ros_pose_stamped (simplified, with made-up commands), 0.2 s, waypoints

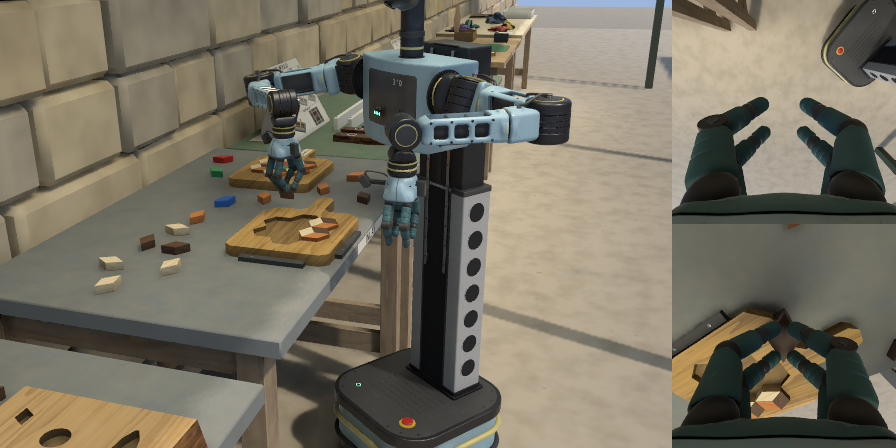R 368 -130 89, -1 -1 -100, -99 -13 1, 5, tips 19 -10 130, 19 11 130, -19 11 130, -19 -11 130. L 395 389 115, 0 0 -100, -81 -59 0, 31, tips 18 24 131, 19 -24 131, -19 -24 131, -19 24 131. Base. Camera 1291 1486 672, -52 -78 -35, -83 56 -1
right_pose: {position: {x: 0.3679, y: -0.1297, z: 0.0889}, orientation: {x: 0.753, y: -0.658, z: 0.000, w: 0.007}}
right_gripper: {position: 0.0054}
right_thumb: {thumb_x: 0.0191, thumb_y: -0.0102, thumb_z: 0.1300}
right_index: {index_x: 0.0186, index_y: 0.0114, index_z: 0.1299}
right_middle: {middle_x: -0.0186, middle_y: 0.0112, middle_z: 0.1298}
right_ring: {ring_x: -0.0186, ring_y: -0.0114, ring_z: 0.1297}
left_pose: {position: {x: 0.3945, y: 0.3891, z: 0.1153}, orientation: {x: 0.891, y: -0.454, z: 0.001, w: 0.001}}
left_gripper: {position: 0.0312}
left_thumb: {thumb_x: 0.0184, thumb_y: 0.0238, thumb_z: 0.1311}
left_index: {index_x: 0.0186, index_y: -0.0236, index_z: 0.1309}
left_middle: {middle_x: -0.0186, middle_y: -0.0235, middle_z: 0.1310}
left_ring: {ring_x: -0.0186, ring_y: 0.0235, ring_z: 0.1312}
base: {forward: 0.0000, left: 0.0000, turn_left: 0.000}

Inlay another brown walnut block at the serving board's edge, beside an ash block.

right_pose: {position: {x: 0.3613, y: -0.0164, z: 0.0759}, orientation: {x: 0.756, y: -0.655, z: -0.001, w: 0.001}}
right_gripper: {position: 0.0000}
right_thumb: {thumb_x: 0.0181, thumb_y: -0.0003, thumb_z: 0.1260}
right_index: {index_x: 0.0186, index_y: -0.0036, index_z: 0.1229}
right_middle: {middle_x: -0.0186, middle_y: -0.0038, middle_z: 0.1228}
right_ring: {ring_x: -0.0186, ring_y: 0.0035, ring_z: 0.1227}
left_pose: {position: {x: 0.3945, y: 0.3895, z: 0.1151}, orientation: {x: 0.889, y: -0.457, z: 0.002, w: 0.002}}
left_gripper: {position: 0.0320}
left_thumb: {thumb_x: 0.0181, thumb_y: 0.0234, thumb_z: 0.1314}
left_index: {index_x: 0.0186, index_y: -0.0237, index_z: 0.1309}
left_middle: {middle_x: -0.0186, middle_y: -0.0236, middle_z: 0.1309}
base: {forward: 0.0000, left: 0.0003, turn_left: 0.000}
